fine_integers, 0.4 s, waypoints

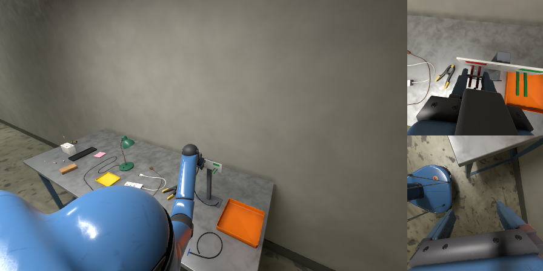R 446 16 982, 11 18 -98, 97 22 15, 94. L 573 668 1161, 49 33 -81, 36 -92 -16, 34. Camera 90 69 1760, 58 67 -46, 75 -66 0
44625,1616,98202,-19243,-24310,-3213,9400,57315,66850,116107,-27281,-4484,-8155,3390

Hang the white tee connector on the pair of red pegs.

44628,1616,98202,-19244,-24311,-3216,9400,57322,66849,116021,-27289,-4486,-8145,4990
